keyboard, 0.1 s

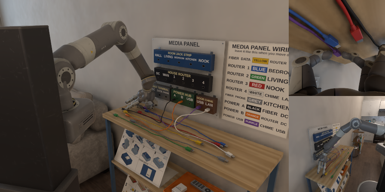R -12 573 1416, -9 88 47, -99 -10 0, 26, tips 0 -26 158, 30 125 157, 0 24 160, -30 125 157. Base. Camera 582, -1 33 95, 100 3 0

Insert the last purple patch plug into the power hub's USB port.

> x10 thumb 0 1 -1 middle 0 -1 0
